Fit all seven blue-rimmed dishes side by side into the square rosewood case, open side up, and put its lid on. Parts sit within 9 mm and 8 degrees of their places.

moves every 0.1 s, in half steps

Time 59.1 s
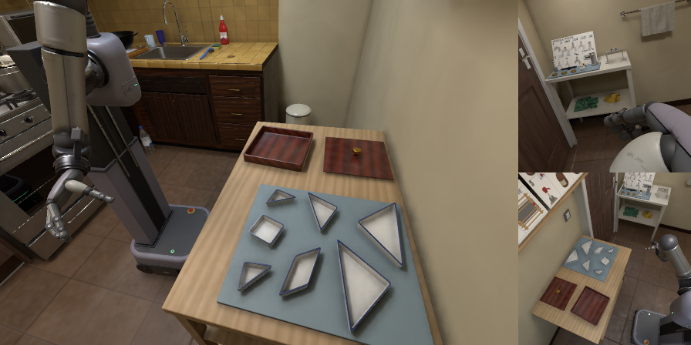C541 R409591325575550457447507416081t513490603i518589604m503590605r489590602e407503389

R500498502
hold
Ri501500500r500491501
Rm501500500r500464495
Ri502500500m502500500r502446473
Rr502456456
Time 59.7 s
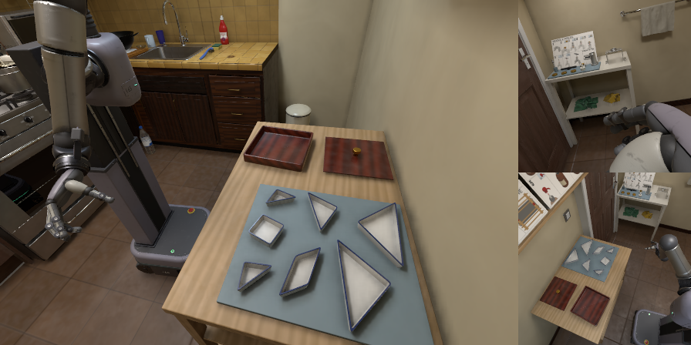C541 R409591325575550457447507416081t513490603i519589604m504590605r489555597e407502389

Rr502479460
hold
hold
Rt500501500i500499500m500499500r500500497
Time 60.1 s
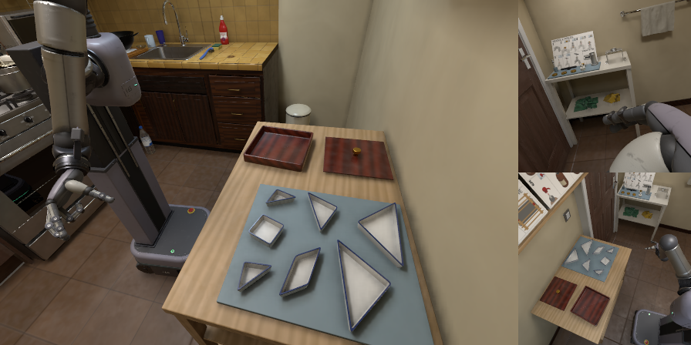C541 R409591325575550457447507416081t513489603i520589604m505590605r491534557e407502389

R498502502t500509501i500488501m500491500
R498506502t500511501i500485501m500488500
Rt500515501i500487500m500488500
R500504502t500513500i500489500m500488500
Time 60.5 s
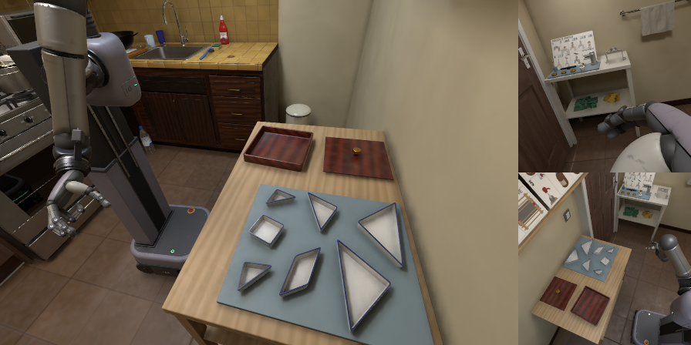C541 R409591325575550457447507416064t513500604i520575605m505579605r491534556e407503389

Rt500512500i500488500m500488500
Rt500513500i500488500m500488500
Rt500512500i500488500m500488500
Rt500511500i500489500m500488500
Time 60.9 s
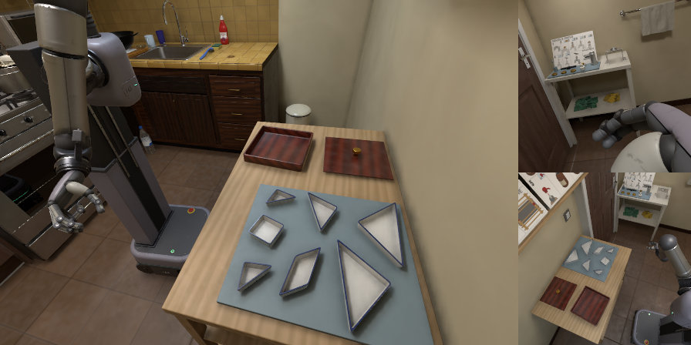C541 R409592325575550457447507416031t513517605i520559605m505562605r491534556e407503389

Rt500510500i500495500m500489500
Rt500503500i500496500m500495500
R499498504t500504500m500497500
Rt501507498i500494499m500496498r500500499
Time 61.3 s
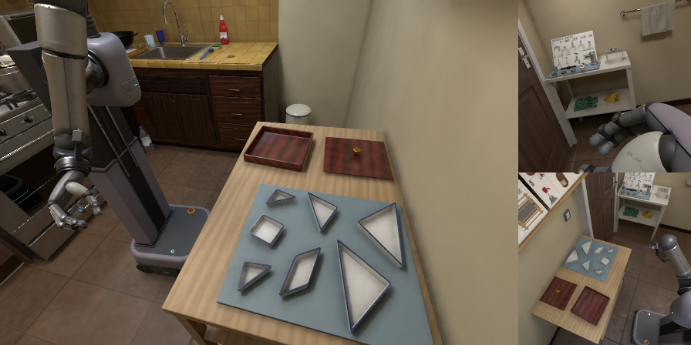C541 R409592325575550457447507416019t513523605i520554605m505555605r491534556e407503389

R501496504t500502500i500499500m500499500r501500500
R501496504
hold
hold
Rr499500500
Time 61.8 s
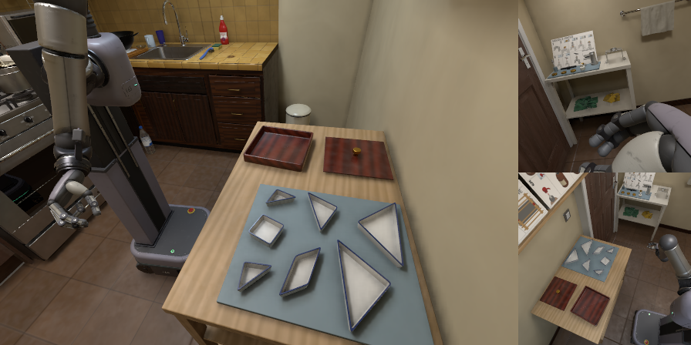C541 R409591326575550457447507416016t513525605i520553605m505554605r492534556e407503389

hold
B502498501
B507491503
B515481505
B523470508
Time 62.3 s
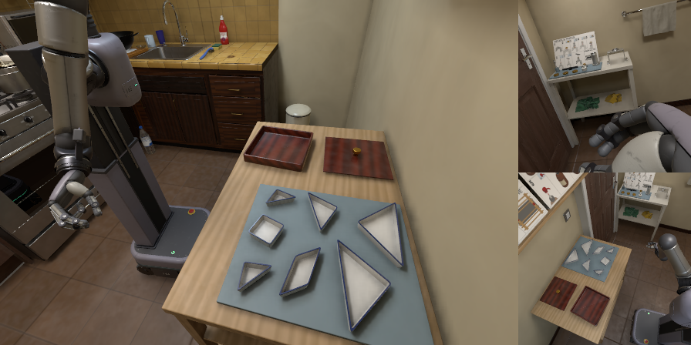C541 R411591323575550457448507415016t513525605i520553605m505554605r491534556e410503386

B530462511
B536455513
B540450514
B542447515
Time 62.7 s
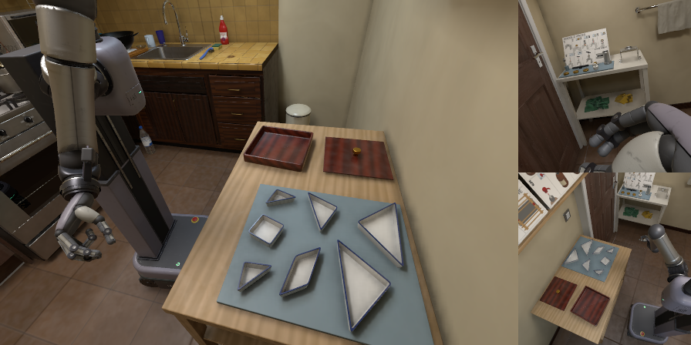C541 R428591305577550460450507413016t513525605i520553605m505554605r491534556e424503368

B542447515
B541448515
B538452514
B534458512
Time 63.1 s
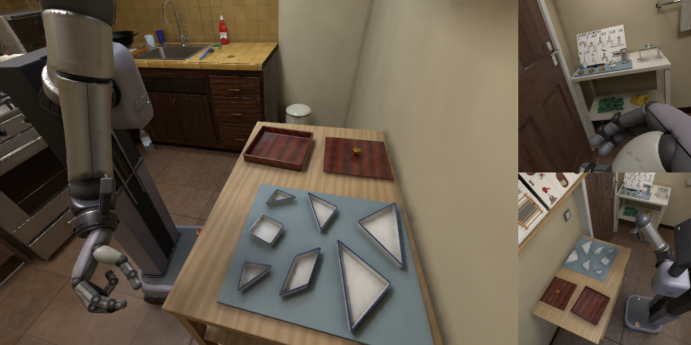C541 R449592285578550463454507411016t513525605i520553605m505554605r491534556e442503348

B528466510
R496496506 B521474508
B512484505
hold
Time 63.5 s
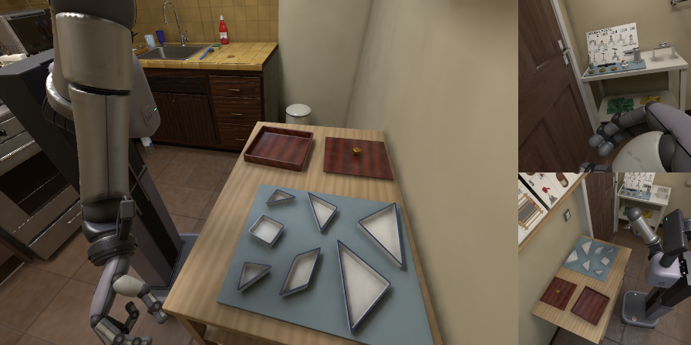C541 R461592275579550465456507410016t513525605i520553605m505554605r491534556e452503338

hold
hold
hold
hold
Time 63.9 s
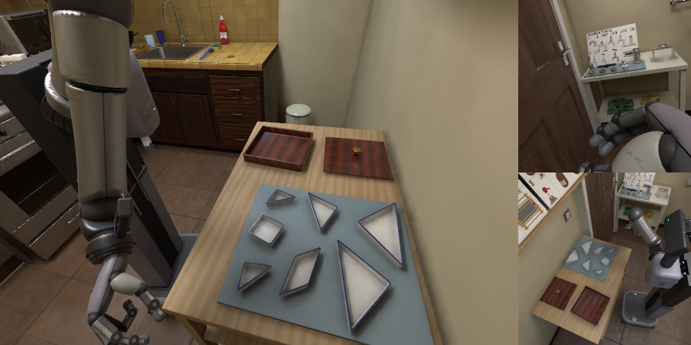C541 R460591276579550465456507410016t513525605i520553605m505554605r491534556e452503338

hold
hold
hold
hold
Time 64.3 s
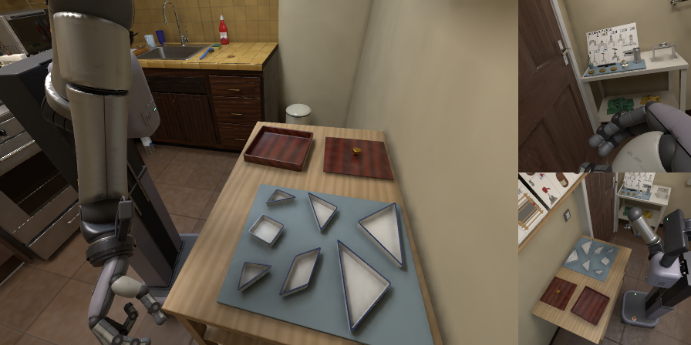C541 R460591275579550465456507410016t513525605i520553605m505554605r491534556e452503338

hold
R511512483504492498500
R520526463506484494500
R531548442509470487500
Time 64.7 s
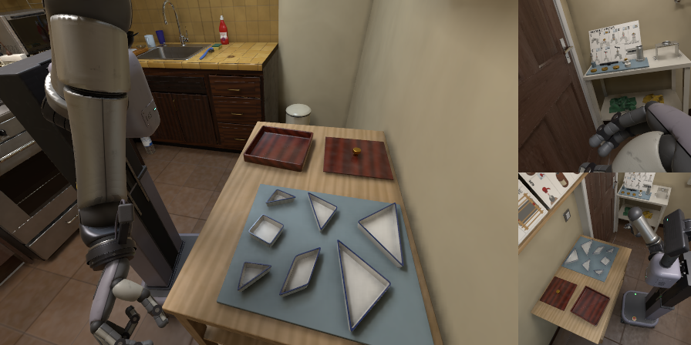C541 R462593274581550468459508409016t513525605i520553605m505554605r491534556e451504335

R536566434509458483500
R543590455503448476500
R552604491494446470500
R564610540484452467500
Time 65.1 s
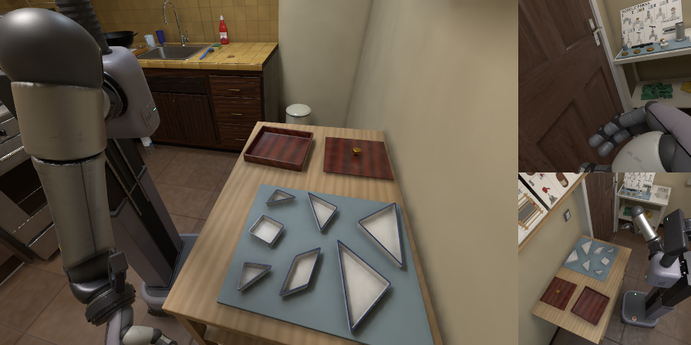C541 R469605266591541490483514402016t513525605i520553605m505554605r491534556e446517316

R579602578474464469500e490640428
R594582605469480476500
R609562616467494484500
R619542621470504494500
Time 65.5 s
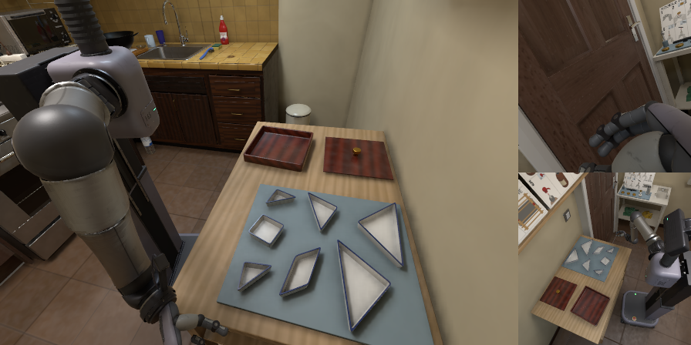C541 R483619279596527500500501400016t513525605i520553605m505554605r491534556e446536308

R627526623472510502500
R632510625477512509500
R636496626479514513500
R634482628481516517500
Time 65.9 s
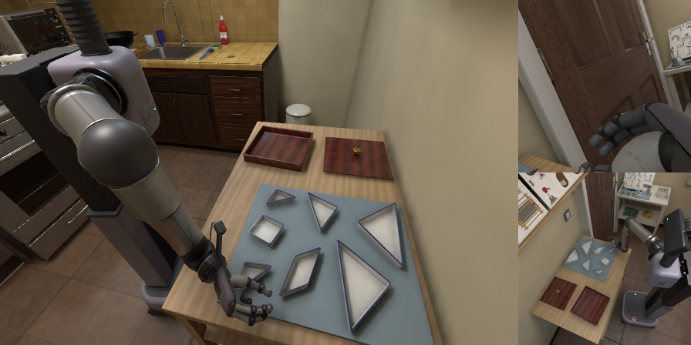C541 R503622297595529490494486401016t513525605i520553605m505554605r491534556e456543315

R632470630481518519500
R626460631483518521500
R624450629483518525500
R620440627486516527500
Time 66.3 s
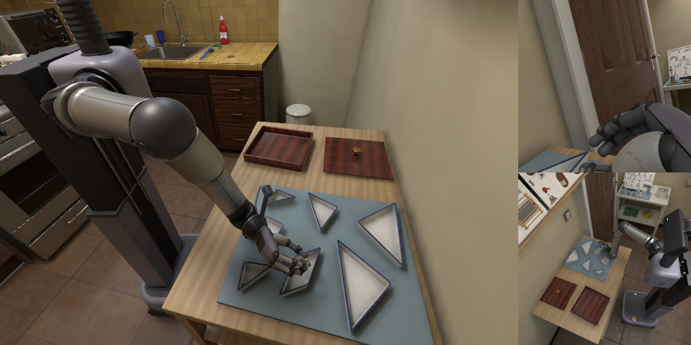C541 R523617316590537478487476404016t513525605i520553605m505554605r491534556e466542329

R619430623488512531500
R619420617490508535500
R619412611494502538500
R618402603496496542500
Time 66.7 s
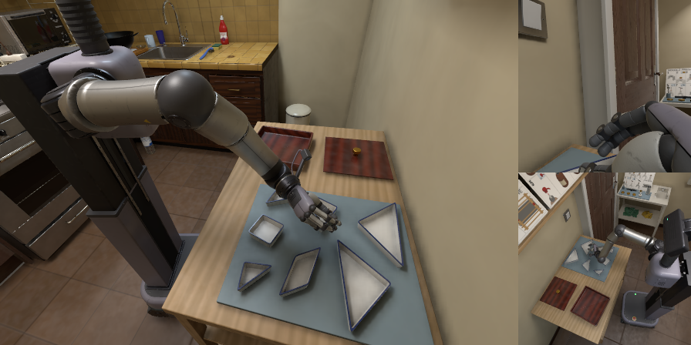C541 R542607334581550470486467407016t513525605i520553605m505554605r491534556e472537343

R618394597499488544500
R615388587499480546500
R613384578501472548500
R602386566501468546500
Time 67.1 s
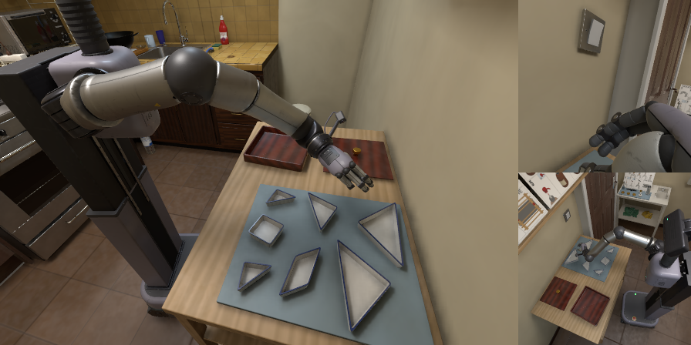C541 R560591348569568475501465406016t513525605i520553605m505554605r491534556e473531352

R587394553502466540500
R566412540502468532500
R550432527501474524500
R529456516
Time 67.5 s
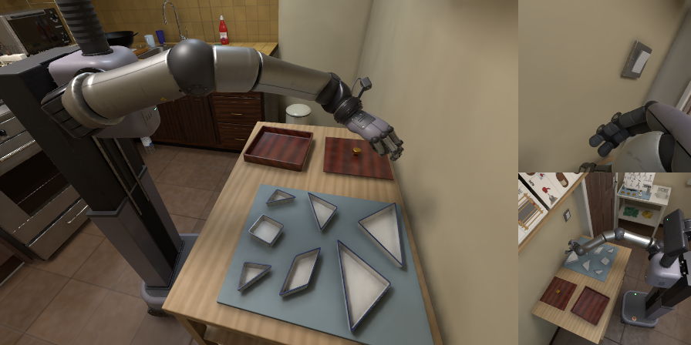C541 R572577355557581487523469408016t513525605i520553605m505554605r491534556e473530357

R515476509500490508500
hold
hold
hold
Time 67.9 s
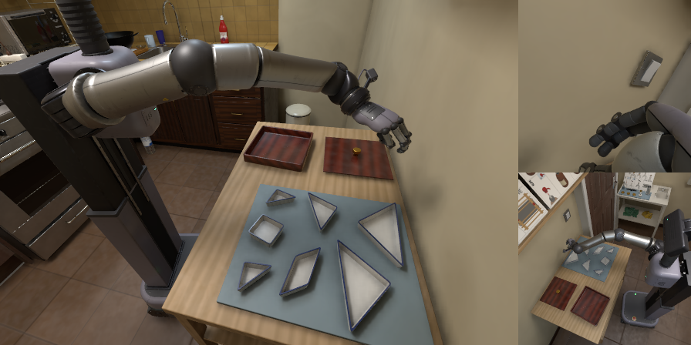C541 R574574356554583490528470409016t513525605i520553605m505554605r491534556e473530358

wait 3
R496498500
R494498500
hold
hold
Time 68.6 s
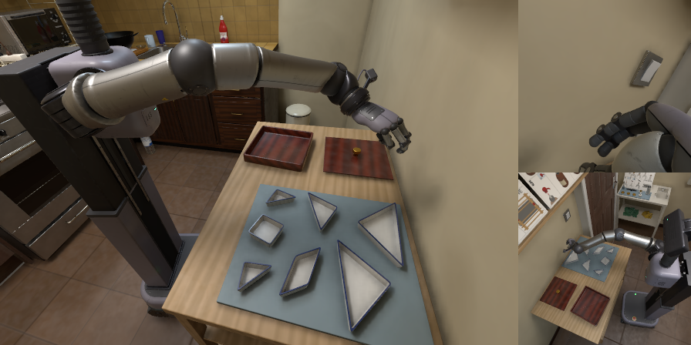C541 R574575356554583490528470409016t513525605i520553605m505554605r491534556e473530357

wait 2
R498500502
R498508502e500512502
R498520502e500524502
R498534502e500540502
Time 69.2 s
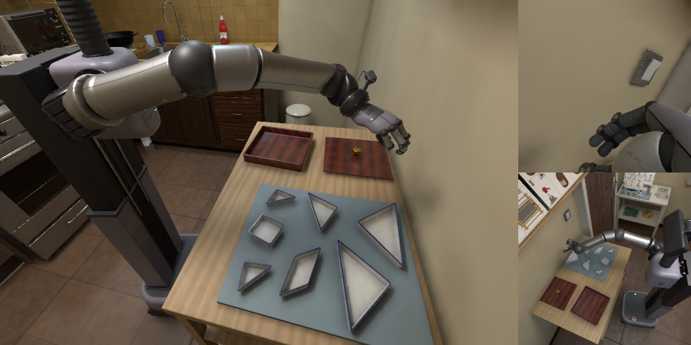C541 R574575356555583490528470409016t513525605i520553605m505554605r491534556e473531357

R498546502e500552502
R498560502e500562502
R498572502e502568502
R498574502e502568500
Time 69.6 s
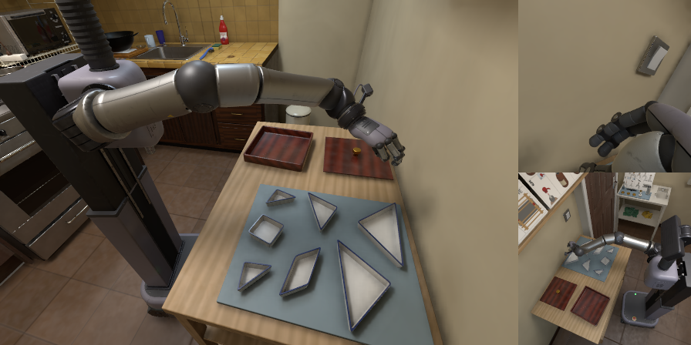C541 R574585356555583490528470409016t513525605i520553605m505554605r491534556e473540357

R496566502e502564500
R496562502e500562500
R496560500e500562500
R498560500e500564500
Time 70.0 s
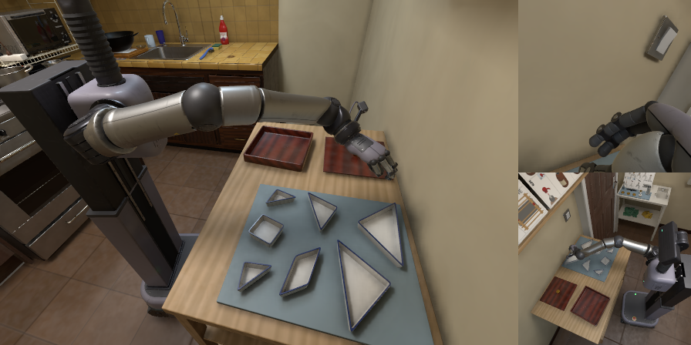C541 R574595356555583490528470409016t513525605i520553605m505554605r491534556e473550357

R498558502e500564500
R498560502e500566500
R498560502e500564500
R498562500e500564500
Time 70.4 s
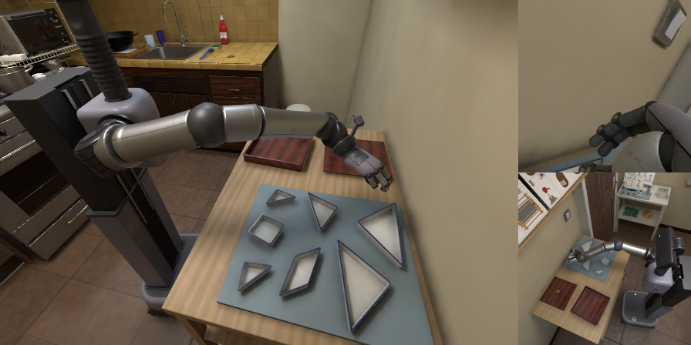C541 R574605356554583490528470409016t513525605i520553605m505554605r491534556e473560357

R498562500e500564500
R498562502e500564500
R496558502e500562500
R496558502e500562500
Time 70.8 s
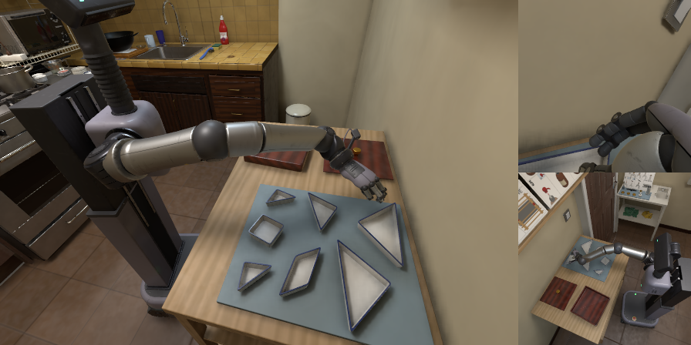C541 R574615356555583490528470409016t513525605i520553605m505554605r491534556e473569357

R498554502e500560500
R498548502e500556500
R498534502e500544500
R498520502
